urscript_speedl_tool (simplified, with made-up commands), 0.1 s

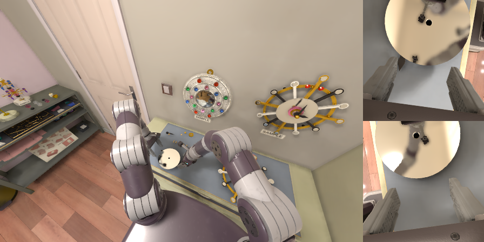R 7 729 368, -39 91 18, 42 0 91, 75. L -167 729 448, 38 91 -18, -42 0 -91, 75. Base. Camera 1610, 0 71 71, 100 0 0

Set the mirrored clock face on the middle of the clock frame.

right: speedl(in_tool([0.010, -0.003, 0.010, 0.00, 0.00, 0.00]), a=5)
right: rq_move(53)
left: speedl(in_tool([-0.017, 0.001, -0.001, 0.00, 0.00, 0.00]), a=5)
left: rq_move(53)
set_base([0.000, 0.000, 0.00])
